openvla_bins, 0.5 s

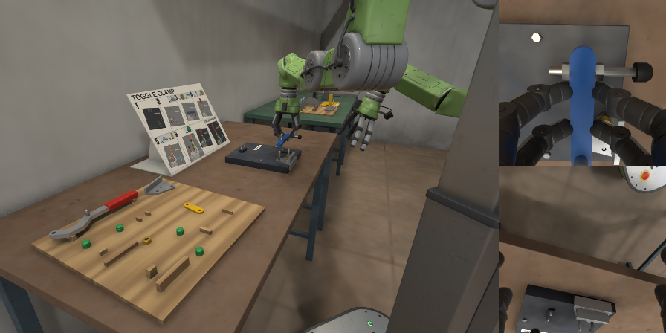R 367 -99 968, -36 86 37, -2 39 -92, 126, tips 18 -74 147, 18 74 147, -18 74 147, -18 -74 147. L 141 -119 1041, -1 92 38, 91 17 -38, 14, tips 18 14 146, 18 -16 146, -18 -15 146, -18 14 146. Base. Camera 391, 1 -92 -39

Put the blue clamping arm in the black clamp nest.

128 128 128 128 128 128 255 128 128 128 128 128 128 128 128 128 128 128 128 132 134 132 128 128 128 0 128 128 128 128 128 128 128 128 128 128 128 128 128 128 128
